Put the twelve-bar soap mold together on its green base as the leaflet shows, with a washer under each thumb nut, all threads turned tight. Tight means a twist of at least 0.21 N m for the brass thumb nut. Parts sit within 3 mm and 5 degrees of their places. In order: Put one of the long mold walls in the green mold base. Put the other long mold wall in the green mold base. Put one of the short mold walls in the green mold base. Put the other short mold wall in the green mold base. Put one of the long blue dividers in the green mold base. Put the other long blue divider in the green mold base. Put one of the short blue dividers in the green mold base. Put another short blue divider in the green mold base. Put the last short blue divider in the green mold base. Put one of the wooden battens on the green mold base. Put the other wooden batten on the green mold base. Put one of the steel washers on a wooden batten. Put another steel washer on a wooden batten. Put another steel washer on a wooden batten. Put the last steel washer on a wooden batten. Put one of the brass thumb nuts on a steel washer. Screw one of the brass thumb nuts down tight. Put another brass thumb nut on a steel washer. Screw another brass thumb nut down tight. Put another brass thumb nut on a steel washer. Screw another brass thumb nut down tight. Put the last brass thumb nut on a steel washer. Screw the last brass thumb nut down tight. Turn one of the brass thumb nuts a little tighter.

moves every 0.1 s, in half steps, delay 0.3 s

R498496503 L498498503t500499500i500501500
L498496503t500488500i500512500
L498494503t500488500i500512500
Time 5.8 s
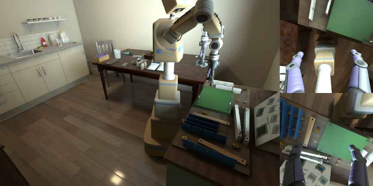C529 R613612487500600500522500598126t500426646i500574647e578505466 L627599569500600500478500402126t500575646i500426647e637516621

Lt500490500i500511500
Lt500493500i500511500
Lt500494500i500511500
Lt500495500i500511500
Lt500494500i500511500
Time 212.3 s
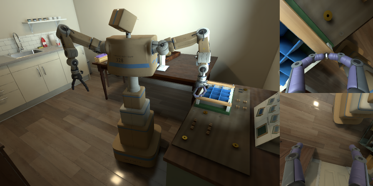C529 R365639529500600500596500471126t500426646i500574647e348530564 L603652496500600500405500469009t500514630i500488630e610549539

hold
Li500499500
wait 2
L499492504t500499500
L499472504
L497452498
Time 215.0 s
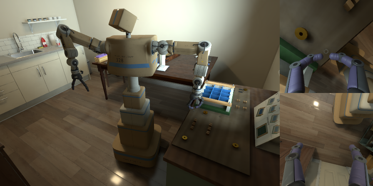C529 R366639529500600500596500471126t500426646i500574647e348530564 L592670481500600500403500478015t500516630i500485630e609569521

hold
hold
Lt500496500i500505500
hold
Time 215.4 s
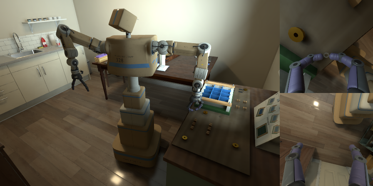C529 R365639529500600500596500471126t500426646i500574647e348530564 L592674481500600500403500478014t500515630i500485630e608570521

Lt500496500
Lt500501500i500501500
Lt500499498i500504497
Lt500498498i500505497
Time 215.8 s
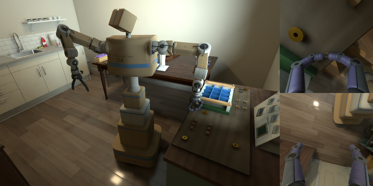C529 R365639529500600500596500471126t500426646i500574647e348530564 L592673481500600500403500478009t500513630i500487631e608570521

L499494502i500505498
L499486502t500497499
L499480502
L501478503
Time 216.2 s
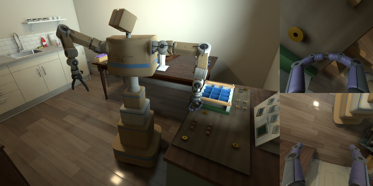C529 R366639529500600500596500471126t500426646i500574647e348530564 L592673481500600500403500478009t500513630i500488630e608570521

L501478503
L499478502
L499482502
hold
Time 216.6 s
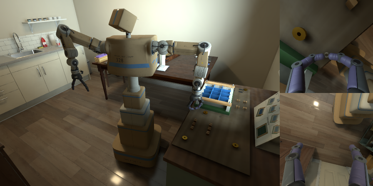C529 R366639529500600500596500471126t500426646i500574647e348530564 L592670481500600500403500478009t500513630i500488631e609568522

hold
hold
L501476503
L501456503
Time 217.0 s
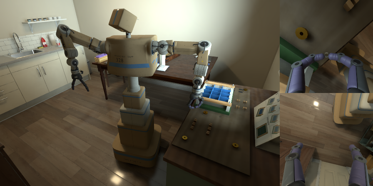C529 R366639529500600500596500471126t500426646i500574647e348530564 L592668481500600500403500478009t500513630i500488631e609567522

L498442503
L498436503
L499432502
L501438503
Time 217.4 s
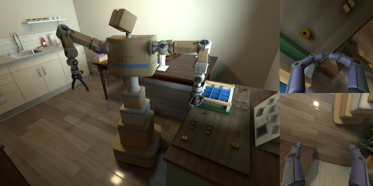C529 R366639529500600500596500471126t500426646i500574647e348530564 L592661481500600500403500478009t500513630i500488631e609563524

L501460503
L499484502
L499496502
hold
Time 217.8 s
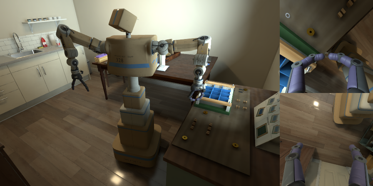C529 R365639529500600500596500471126t500426646i500574647e348530564 L592649481500600500403500478009t500513630i500488631e610558527

hold
B496506500
B490517500
B483528500
B478535500
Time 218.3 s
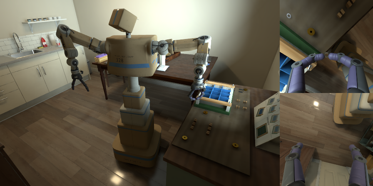C529 R366639529500600500596500471126t500426646i500574647e349530564 L592649481500600500403500478009t500513630i500488631e611559527

B475539500
B477537500
B481531500
B487521500
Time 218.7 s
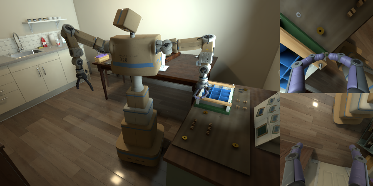C529 R379639533500600500596500471126t500426646i500574647e364530569 L606649485500600500403500478009t500513630i500488631e626558531

B494510500
hold
hold
hold
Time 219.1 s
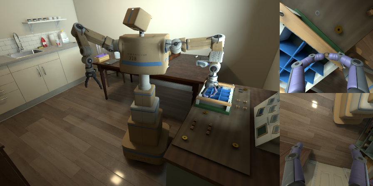C529 R393639536500600500596500471126t500426646i500574647e375530571 L619649488500600500403500478009t500513630i500488631e637559533

hold
R502496504 L524496519
L544490532500498500500
L565486547
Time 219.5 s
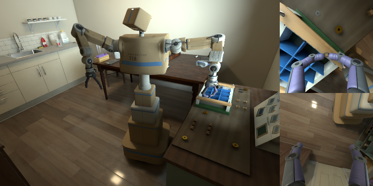C529 R392639536500600500596500471126t500426646i500574647e375530571 L619649488500600500403500478009t500513630i500488631e637559534

L578486556500498500500
L585484560500496500500
L588484560
L588484560498496499500
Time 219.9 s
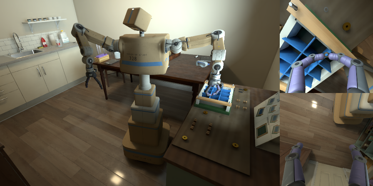C529 R392639536500600500596500471126t500426646i500574647e375530571 L629648495500600500403500477009t500513630i500488631e637548542

L585484560
L586484561500496500500e497488529
L588484560
L588486560500496500500
